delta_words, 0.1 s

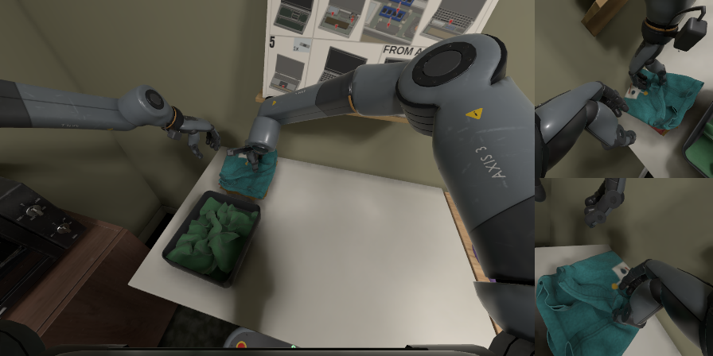R -50 499 508, -1 100 1, -23 -1 97, 38, tips 17 19 123, 26 74 124, 6 74 125, -15 74 121. L -193 419 488, 1 100 1, -65 2 -76, 38, tips 17 -19 123, 26 -74 125, 6 -74 125, -15 -74 121. Base. Head 0 49. Camera 587, 0 75 66, 100 0 0

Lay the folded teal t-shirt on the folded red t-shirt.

R down 1 tipaway 0 open 1t499500500i500501500m500500500r500500500 L right 0 open 1t500500500i500500500m500500501r500500500 B500500500
